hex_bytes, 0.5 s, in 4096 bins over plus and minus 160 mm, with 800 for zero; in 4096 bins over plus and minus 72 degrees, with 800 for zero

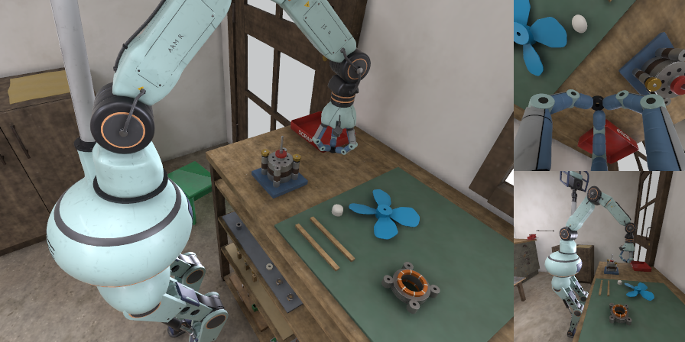R 223 529 747, 0 100 0, -72 0 70, 16, tips 0 -19 132, 13 7 132, -13 7 132. Base. Camera 666, 1 63 77, 100 -1 0

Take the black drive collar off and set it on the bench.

740706CEF800800800FE4800800800800800800800800800800800800
